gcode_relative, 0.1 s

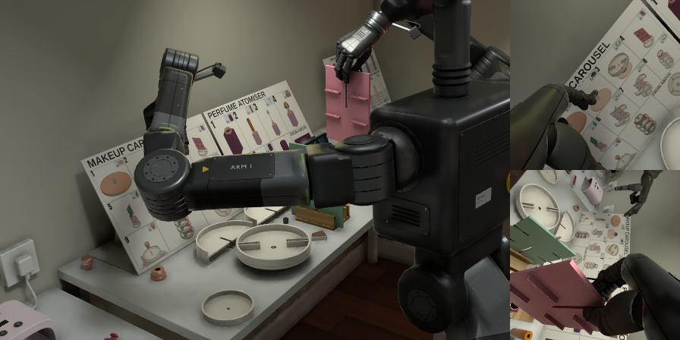R 485 -257 1145, 42 -3 -91, 6 100 0, 0, tips 16 40 124, 23 55 125, 6 55 125, -10 43 56, -22 42 51. L 562 252 1079, 0 0 -100, -99 14 0, 96, tips 15 12 123, 24 -105 125, 7 -106 125, -10 -40 66, -21 -39 60. Base. Camera -556 938 1524, 72 -59 -37, -65 -76 -6

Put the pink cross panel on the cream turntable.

T1 G91 G1 X0.0 Y0.0 Z0.0 A0.0 B0.0 C0.0 S0.2
M100 (base) 7.5 6.1 -0.8
